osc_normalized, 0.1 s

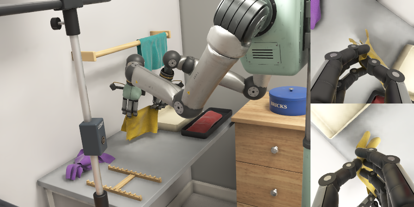R 599 -101 911, 42 2 -91, -77 53 -34, 0, tips 0 -9 144, 23 -3 143, 0 9 147, -23 0 146. L 652 21 913, 29 -6 -95, 39 -90 18, 0, tips 0 6 143, 23 3 143, 0 -12 147, -23 6 143. Base. Camera -245 1092 1393, 55 -78 -31, -83 -55 -9

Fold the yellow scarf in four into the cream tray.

[0.061, -0.006, 0.013, -0.020, -0.017, 0.086, 1.00, 0.000, 0.000, 0.000, 0.000, 0.000, 0.000, 0.000, 0.000, 0.000, 0.000, 0.000, 0.000, 0.006, 0.008, 0.010, -0.032, -0.033, 0.091, 1.00, 0.000, 0.000, 0.000, 0.000, 0.000, 0.000, 0.000, 0.000, 0.000, 0.000, 0.000, 0.000, 0.000, 0.000, 0.000]
